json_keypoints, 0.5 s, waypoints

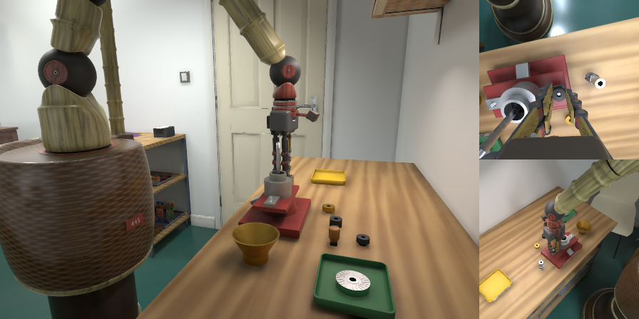R 519 270 108, 0 0 -100, 8 100 0, 24. Base. Camera 755 -520 346, -42 88 -23, 91 42 -3
{"arm": {"points": [519.3, 270.0, 228.0, 517.3, 247.8, 108.1, 520.9, 291.9, 108.0]}, "base": [0.0, 0.0, 0.000]}

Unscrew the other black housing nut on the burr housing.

{"arm": {"points": [519.9, 269.8, 228.2, 526.9, 243.2, 108.3, 512.5, 295.7, 108.1]}, "base": [-0.1, 0.1, 0.000]}
